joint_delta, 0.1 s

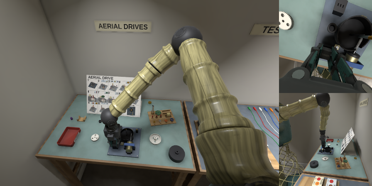R joints 109 29 39 118 -94 -46 -64, 594 -117 881, 0 0 -100, -54 -84 0, 27. Torso joints 775. Base. Head -28 39. Camera 123 -40 1634, 69 -36 -63, -46 -89 0

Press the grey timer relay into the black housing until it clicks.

R487496496491492508502489 T499 B500500500
